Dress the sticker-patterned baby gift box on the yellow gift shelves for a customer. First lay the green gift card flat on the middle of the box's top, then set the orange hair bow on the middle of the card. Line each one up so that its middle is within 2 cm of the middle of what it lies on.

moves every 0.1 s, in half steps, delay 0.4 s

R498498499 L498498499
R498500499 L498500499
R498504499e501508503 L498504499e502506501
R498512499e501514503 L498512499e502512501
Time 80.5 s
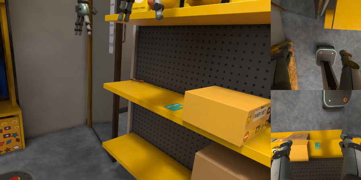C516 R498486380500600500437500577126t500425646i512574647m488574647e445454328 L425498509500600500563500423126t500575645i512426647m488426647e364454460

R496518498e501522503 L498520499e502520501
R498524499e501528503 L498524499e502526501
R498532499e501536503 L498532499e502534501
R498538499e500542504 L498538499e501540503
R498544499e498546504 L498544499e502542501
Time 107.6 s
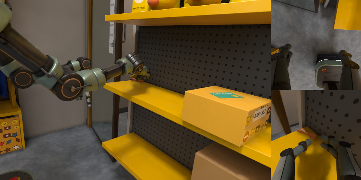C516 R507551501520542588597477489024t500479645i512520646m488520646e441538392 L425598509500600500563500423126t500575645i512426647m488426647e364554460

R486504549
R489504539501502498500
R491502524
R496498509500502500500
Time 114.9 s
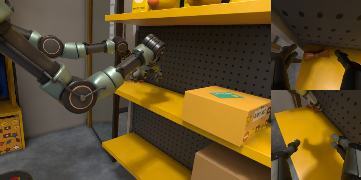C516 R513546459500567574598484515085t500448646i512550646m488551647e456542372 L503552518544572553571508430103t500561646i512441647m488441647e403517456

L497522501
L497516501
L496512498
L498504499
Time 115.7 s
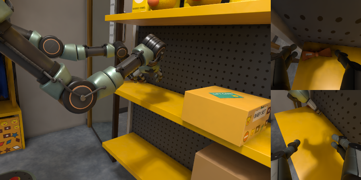C516 R513546459500567574598484515085t500448646i512550646m488551647e456542372 L503559518544572553571508430103t500561646i512441647m488441647e403517457

hold
L496496498
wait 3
Lt500490500i500508500m500508500
Lt500487500i500511500m500511500
Lt500488500i500511500m500511500
Li500510500m500510500
Lt500497500i500504500m500504500
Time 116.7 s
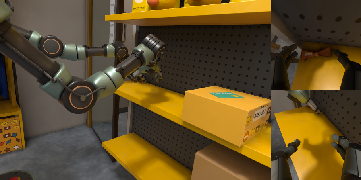C516 R513546459500567574598484515085t500448646i512550646m488551647e456542372 L503559518544572553571508430100t500560646i512442647m488442647e403517457

Lt500507500i500499500m500500499
Lt500503500i500501500m500502500
Lt500499500i500504500m500505500
Lt500491500i500509500m500509500
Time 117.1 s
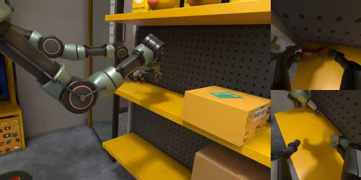C516 R513546459500567574598484515085t500448646i512550646m488551647e456542372 L503559518544572553571508430080t500549646i512454647m488451647e403517457

Lt500491500i500509500m500509500
Lt500491500m500510500
Li500505500m500511500
Li500504499m500512499
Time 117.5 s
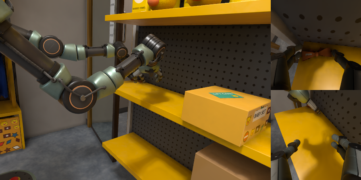C516 R513546459500567574598484515085t500448646i512550646m488551647e456542372 L503559518544572553571508430079t500551646i512457647m488454647e403517457

Lt500492499m500511499
Lt500494500i500500499m500509500
L496488498500508500500t500497500i500498500m500507500
L495472496500526500500t500499500i500497500m500506500
L491464485500546500500i500497501m500505500
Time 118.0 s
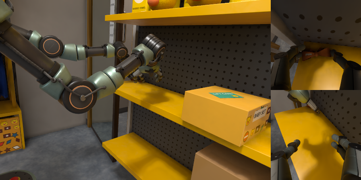C516 R513546459500567574598484515085t500448646i512550646m488551647e456542372 L503559518544572553571508430070t500548646i512465646m488456646e403517457

L490468469498562499500t500499500
L489478451500568500500t500499500i500498500m500504500
L492490437500572500500
L494504431500570500500i500499500m500503500
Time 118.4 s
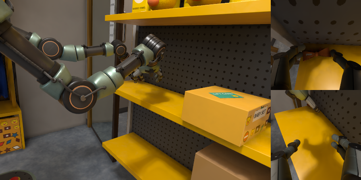C516 R513546459500567574598484515085t500448646i512550646m488551647e456542372 L503555517550572548562508422071t500548645i512464646m488456647e402519457

L497514439500564500500t500499500
L499522453500550500500
L503528470500536500500
L503522484500522500500
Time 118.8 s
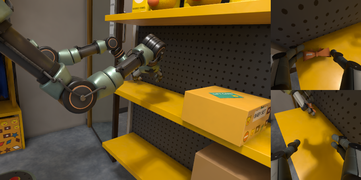C516 R513546459500567574598484515085t500448646i512550646m488551647e456542372 L502552504567573515514508401072t500549645i512462646m488457647e395530457

L501510494
hold
L498498499498500499500
hold
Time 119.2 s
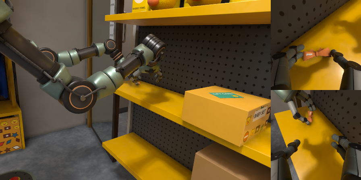C516 R513546459500567574598484515085t500448646i512550646m488551647e456542372 L502557497569573497488508401073t500549645i512461647m488457647e394530459

hold
hold
hold
Lt500499500m500502500
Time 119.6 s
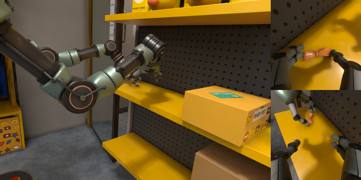C516 R513546459500567574598484515085t500448646i512550646m488551647e456542372 L503558497569572495486507401073t500549645i512461647m488457647e394529460

Lt500499500m500501500
Lt500501500i500499500m500499500
Lt500502500i500497500m500498500
Lt500504500i500496500m500496500
Lt500505500i500495500m500495500
Lt500508500i500486500m500490500
Lt500504500
hold
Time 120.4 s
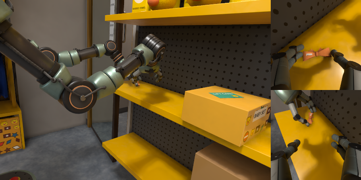C516 R513546459500567574598484515085t500448646i512550647m488551647e456542372 L503558497569573495486507401076t500551645i512460647m488455647e394529460

Lt500499500
hold
hold
hold
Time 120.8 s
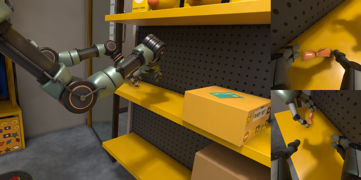C516 R513546459500567574598484515085t500448646i512550646m488551647e456542372 L503558497569573495486507401094t500557645i512446647m488446647e394529460

L498492499
L496482498
L489466499
L475452502
L451454506
R497498503 L427462510
